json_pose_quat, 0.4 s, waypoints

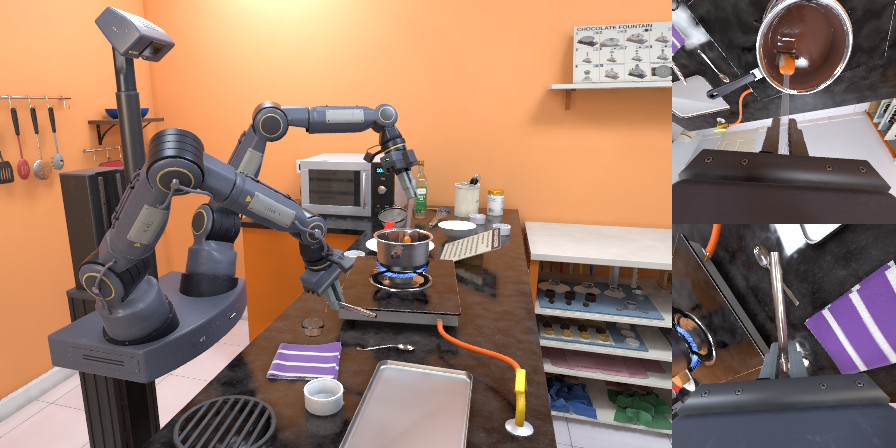R 477 33 974, 16 39 -91, -35 -84 -42, 12. L 602 334 1185, 40 -16 -90, 37 93 0, 11. Base. Camera 814 -1003 1430, -30 92 -24, 95 30 -1
{"right": {"position": [0.477, 0.033, 0.974], "rotation": [0.212, -0.957, 0.193, -0.043], "gripper": 0.012}, "left": {"position": [0.602, 0.334, 1.185], "rotation": [0.218, 0.183, 0.958, -0.043], "gripper": 0.011}, "base": [0.000, 0.000, 0.000]}

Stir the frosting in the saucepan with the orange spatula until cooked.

{"right": {"position": [0.477, 0.034, 0.974], "rotation": [0.215, -0.957, 0.189, -0.041], "gripper": 0.000}, "left": {"position": [0.615, 0.391, 1.185], "rotation": [0.229, 0.182, 0.955, -0.047], "gripper": 0.000}}
